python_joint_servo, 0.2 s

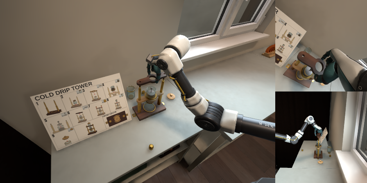R joints 66 21 80 -9 -110 27, 590 -453 274, 0 0 -100, 67 -74 0, 37, tips 15 13 124, 15 84 126, 7 45 62, -10 43 56, -22 42 51. Torso joints 260. Base. Camera 535 63 662, 19 -70 -69, -96 -27 1
arm.servo_j([1.155, 0.367, 1.404, -0.160, -1.918, 0.464])
arm.gripper.move(0.037)
arm.move_thumb(0.015, 0.013, 0.124)
arm.move_index(0.015, 0.084, 0.126)
arm.move_middle(0.007, 0.045, 0.062)
arm.move_ring(-0.010, 0.043, 0.056)
arm.move_little(-0.022, 0.042, 0.051)
torso.move(0.260)
base.move(0.000, 0.000, 0.000)

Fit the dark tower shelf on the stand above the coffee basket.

arm.servo_j([1.149, 0.366, 1.402, -0.164, -1.915, 0.473])
arm.gripper.move(0.021)
arm.move_thumb(0.017, 0.037, 0.120)
arm.move_index(0.017, 0.060, 0.122)
arm.move_middle(0.007, 0.044, 0.063)
arm.move_ring(-0.010, 0.044, 0.056)
arm.move_little(-0.021, 0.041, 0.052)
